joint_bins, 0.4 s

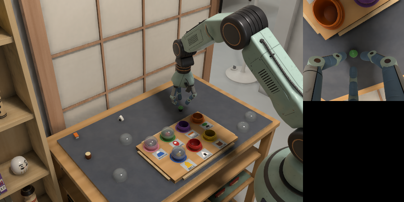R joints 95 44 87 15 51 -45, -74 -571 70, 0 0 -100, 51 -86 0, 34, tips 0 -25 146, 21 13 147, -22 12 147. Torso joints 160. Base. Camera 727 209 861, -51 -63 -58, -78 63 0

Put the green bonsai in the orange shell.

126 136 131 129 116 128 61 128 128 128 128 128 128 128 128 128 128 128 128 128
